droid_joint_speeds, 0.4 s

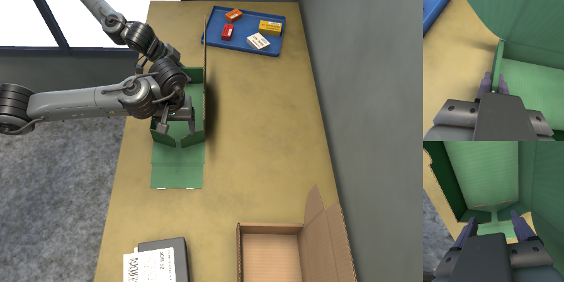R joints 11 -6 -5 88 -32 -101 -55, 482 -133 82, 0 -1 -100, 100 3 0, 76. L joints 7 21 -50 94 21 -58 36, 490 113 32, 61 1 -79, 2 -100 0, 16. Torso joints 562. Base. Camera 590 -599 800, -1 51 -86, 100 2 0

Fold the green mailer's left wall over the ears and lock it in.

[0.00, 0.00, 0.00, 0.00, 0.00, 0.00, 0.00, 0.19, 0.00, 0.00, 0.03, 0.03, -0.03, -0.05, 0.00, 0.88, 0.000, 0.000, 0.000, 0.000]
